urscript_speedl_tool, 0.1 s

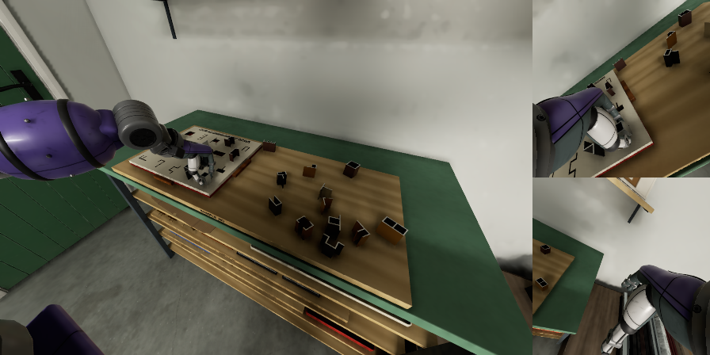R 422 27 -7, 0 100 0, 67 0 74, 96, tips 15 -12 123, 21 106 124, 4 106 125, -13 107 122. L -177 335 399, 0 100 -2, -45 -1 -89, 11, tips 15 -29 125, 15 -65 126, 7 -44 67, -10 -41 59. Base. Head 27 40. Camera 392, 0 64 77, 100 0 0

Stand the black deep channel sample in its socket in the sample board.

speedl(in_tool([0.000, 0.000, 0.000, 0.00, 0.00, 0.00]), a=5) # right
rq_move(0) # right
set_thumb([0.000, 0.000, 0.000]) # right
set_index([0.000, 0.000, 0.000]) # right
set_middle([0.000, 0.000, 0.000]) # right
set_ring([0.000, 0.000, 0.000]) # right
speedl(in_tool([0.005, -0.001, -0.069, 0.00, 0.00, 0.00]), a=5) # left
rq_move(216) # left
set_thumb([0.000, 0.000, 0.000]) # left
set_index([0.000, 0.000, 0.000]) # left
set_middle([0.001, -0.005, 0.023]) # left
set_ring([0.000, 0.005, 0.025]) # left
set_base([0.000, 0.000, 0.00])
set_head([0.00, 0.00])
